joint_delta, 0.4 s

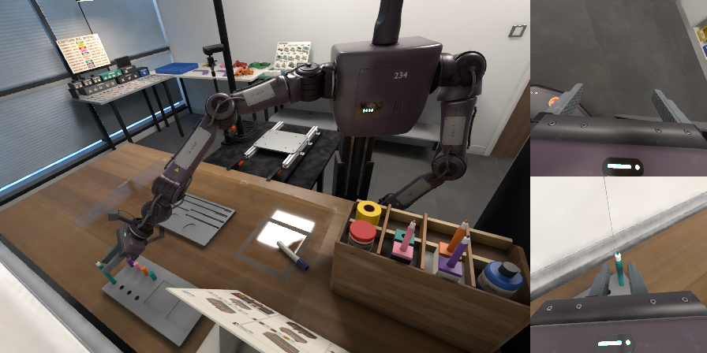R joints 79 69 -122 46 -10 -17 -47, 546 -823 1001, 51 -69 -50, -80 -60 0, 28. L joints 19 8 -124 50 -68 -44 125, 18 271 615, -20 66 -72, 71 60 36, 110. Torso joints 834. Base. Camera 906 -270 1576, -79 -13 -60, -9 99 -10

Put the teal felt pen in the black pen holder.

R451446508401508548530500 B500500500
